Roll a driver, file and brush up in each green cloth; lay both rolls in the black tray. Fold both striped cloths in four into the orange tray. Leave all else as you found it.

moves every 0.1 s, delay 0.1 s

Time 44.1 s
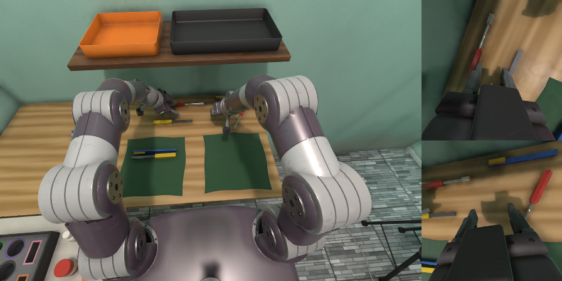C556 R512655391485584553598506518070e534559311 L460656398537583542530532410043e445572315 E494556

R513501505496502495500
R512500504498503495500
R508499503499502496500
R504499501
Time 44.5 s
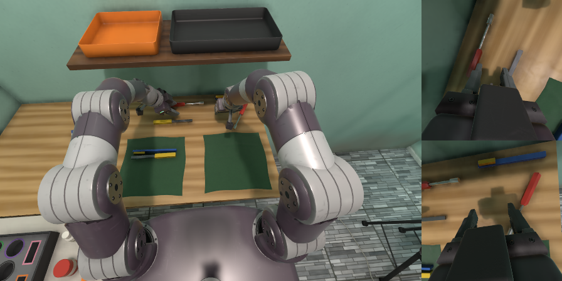C556 R517655394493587549599500515070e534560313 L460656398537583542530532410043e445572315 E494556

hold
hold
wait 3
R500499498
hold
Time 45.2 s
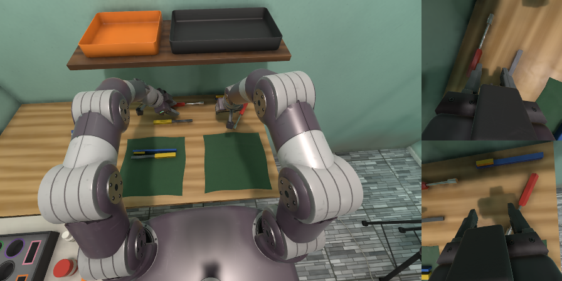C556 R517655394493587549599500514070e534560313 L460656398537583542530532410043e445572315 E494556

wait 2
R500498499
Re500502499 L500498499e500501500
Re501504498 Le500503499
Re501506496 Le501506497
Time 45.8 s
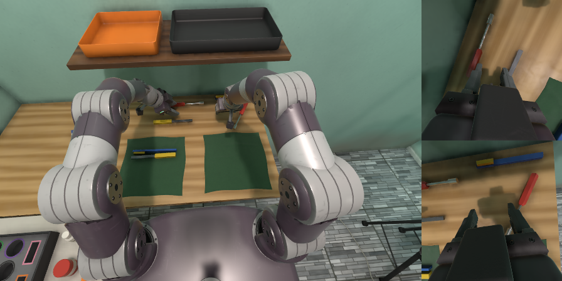C556 R517654393493587549599500515070e534560312 L460655398537583542530532410043e445571314 E494556

Re502508495 Le501507497
Re502508495 Le501507497
Re501507496 Le501507497
Re501507496 Le501507498
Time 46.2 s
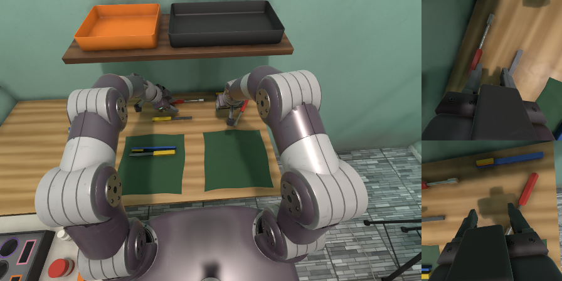C556 R517649393493587549599500515070e535557310 L460649398537583542530533410043e445569313 E494556

Re501507497 Le501506498
Re501506497 Le501505498
Re501505498 Le501505499
Re501505498 Le501505499
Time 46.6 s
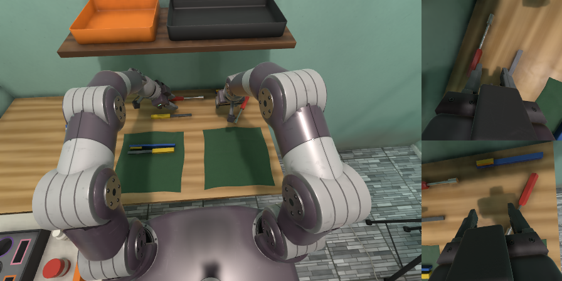C556 R517644394493587549599500515070e535556308 L460645398537583542530532410043e445567312 E494556

Re501505498 Le501505499
Re501505498 Le501505499
Re501505498 Le501504499
Re501504499 Le501504499
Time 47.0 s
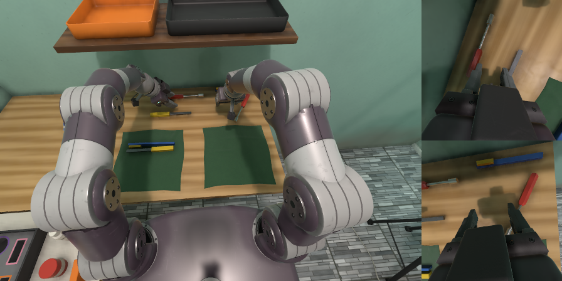C556 R517641394493587549599500515070e535555307 L460642398537583542530532410043e445565311 E494556

Re501504499 Le501504500
Re501504499 L500500499e500504500
Re501504499 Le501504500
Re501503499 Le501504500
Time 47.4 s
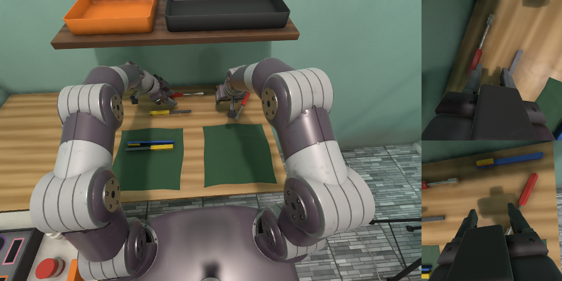C556 R517639394493587549599500514070e536554306 L460640398537583542529532410043e445564310 E494556

R500500499e501503499 Le501504500
Re501503499 Le501503500
Re501503499 Le501503500
Re501503499 L500500499e501503500
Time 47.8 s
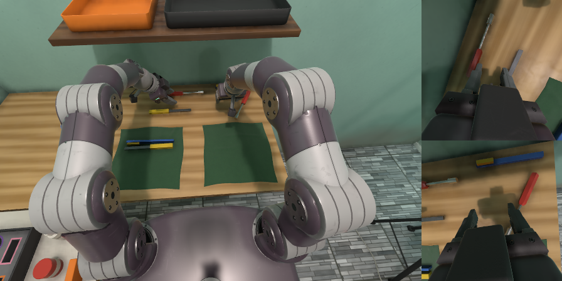C556 R517637393493587549599500515070e536553306 L460638398537583542530532410043e445564310 E494556

Re501503500 Le501503500
Re501502500 Le501503500
Re501502500 Le501502500
Re501502500 Le501502500
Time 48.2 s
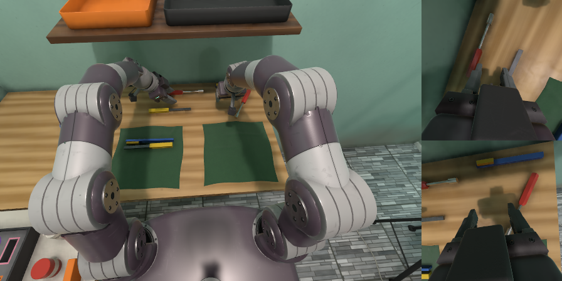C556 R517636394493587549599500515070e536553305 L460637398537583542530532410043e445563310 E494556

hold
L502499507
L504499523499499498500
L505500531
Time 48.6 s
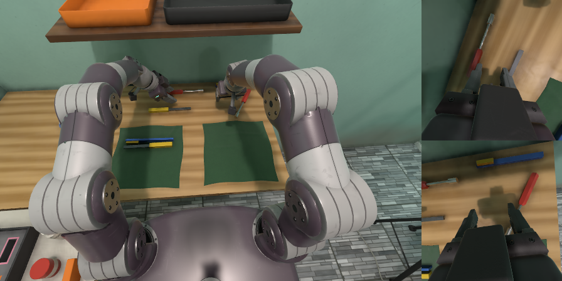C556 R517635394493587549599500514070e536552305 L460636401537583542530532410043e445566314 E494556

L505502526500499499500
L504502520
L503502518
L502502514
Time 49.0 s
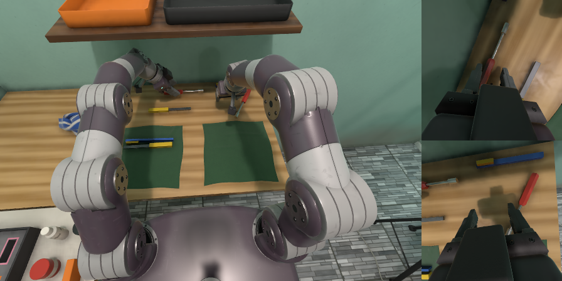C556 R517635393493587549599500514070e536552305 L462637412538583541531531410043e446574322 E494556

hold
hold
L501498499
hold
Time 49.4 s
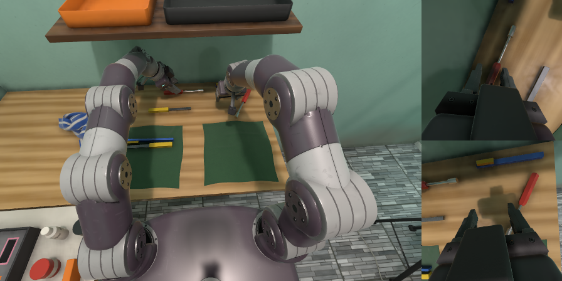C556 R517635393493587549599500514070e536552305 L463638415538583542531531410043e446575323 E494556

L500501500
L501505500
L501507500
L501508500
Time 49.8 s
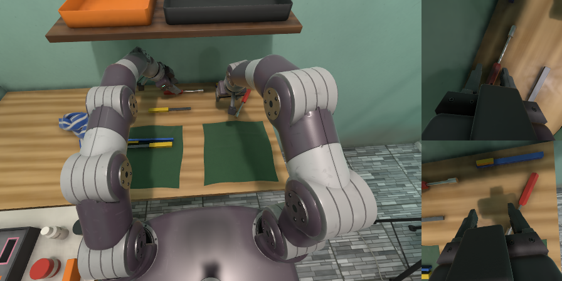C556 R517635393493587549599500514070e536552305 L463639415538582542531531410043e446577324 E494556

L501508500
L501506500
L501503500500500500494
L500502499
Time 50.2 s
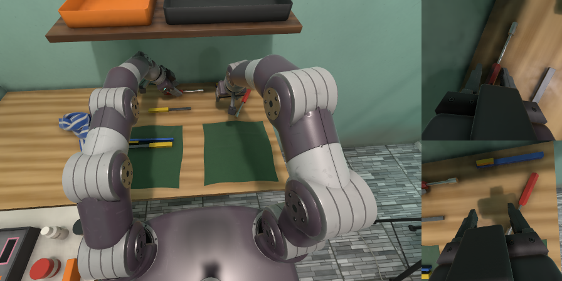C556 R517635393493587549599500514070e536552305 L463643416538582542531531410043e446578325 E494556

L500501499500500500491
L500501499
hold
L500501499501500500491
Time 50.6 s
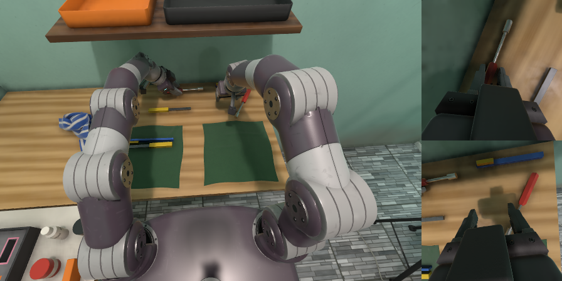C556 R517635393493587549599500514070e536552305 L463643416538582542531531410030e446579325 E494556

hold
hold
hold
L500500499500500500490
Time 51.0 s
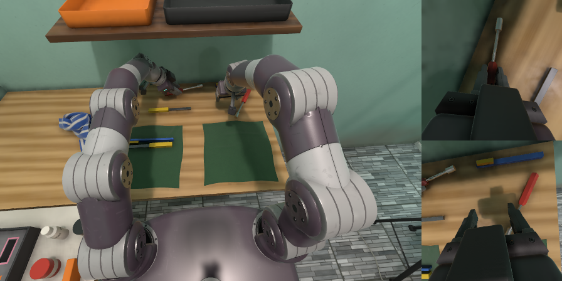C556 R517635394493587549599500514070e536552305 L463644416538582542531531410022e446579325 E494556

L500501499
L500501499500500500490
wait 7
L500496497
L499492495
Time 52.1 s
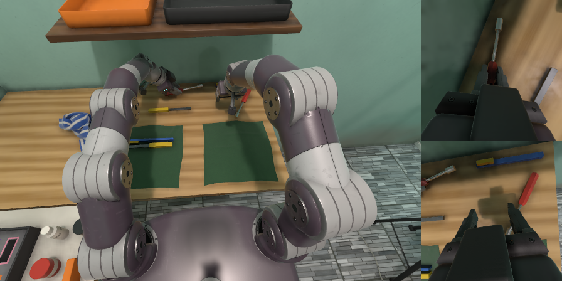C556 R517635394493587549599500514070e536552305 L463644416538582542532531410021e446578324 E494556

L499488495
L499489492
L499490484
L498492474
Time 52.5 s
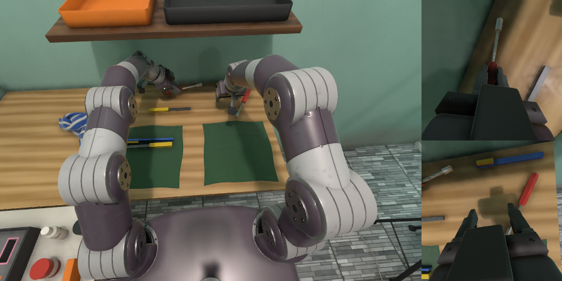C556 R517635393493587549599500514070e536552305 L463640412538582542532531410021e446573320 E494556

L498492470
L498493471499500500500
L499496482
hold
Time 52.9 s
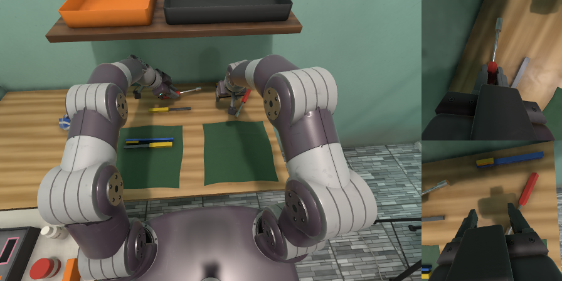C556 R517635394493587549599500515070e536552305 L462637401538582543532531411021e446565312 E494556

L500500499
hold
hold
hold
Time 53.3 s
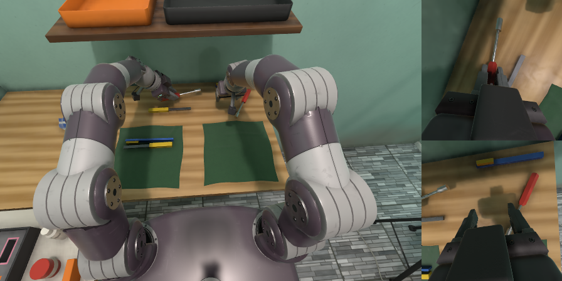C556 R517635394493587549599500514070e536552305 L462637400538582542532531410021e446565312 E494556

L500498499
L499498499
hold
hold
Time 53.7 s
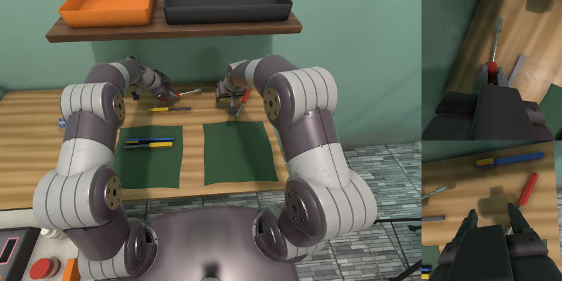C556 R517635394493587549599500514070e536552305 L462637400538582542532531410021e446565312 E494556

hold
L494498483500502500500
L487496467500504500500
L485494461500505499500
L484496460499506499500
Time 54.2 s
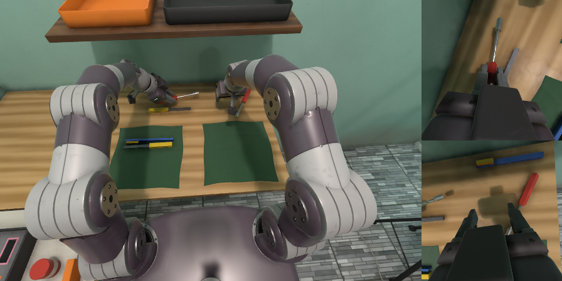C556 R517635393493587549599500515070e536552305 L458636391540582541528531409021e444560304 E494556

L484497461498506500500
L485496462498506500500
L485496462499506500500
Re500501500 L484496461499505500500e495486480
